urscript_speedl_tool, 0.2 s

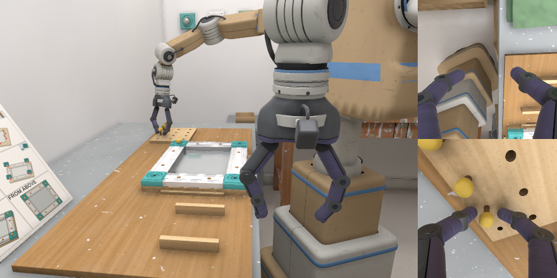R -205 328 1152, -9 99 -12, 79 0 -61, 25, tips 0 -21 147, 0 20 147. L 100 204 332, 0 100 0, -99 0 14, 58, tips 0 38 146, 0 -37 146. Base. Camera 374, -1 30 95, 100 3 0

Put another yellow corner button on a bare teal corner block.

speedl(in_tool([0.000, 0.000, 0.000, 0.00, 0.00, 0.00]), a=5) # right
rq_move(226) # right
set_thumb([0.000, 0.005, 0.000]) # right
set_index([0.000, 0.000, 0.000]) # right
speedl(in_tool([0.000, 0.000, 0.000, 0.00, 0.00, 0.00]), a=5) # left
rq_move(138) # left
set_thumb([0.000, 0.000, 0.000]) # left
set_index([0.000, 0.000, 0.000]) # left
set_base([0.000, 0.000, 0.00])
